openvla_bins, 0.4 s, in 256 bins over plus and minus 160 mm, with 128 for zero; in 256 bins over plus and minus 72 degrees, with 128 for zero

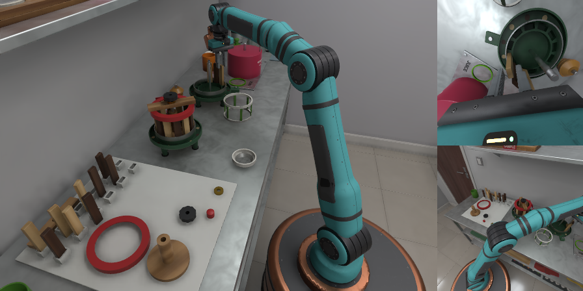R 13 -387 1299, 3 78 63, -85 35 -39, 25. Base. Camera 1499, -2 -78 -62

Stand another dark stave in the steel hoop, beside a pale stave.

109 138 74 128 135 135 59 128 128 128
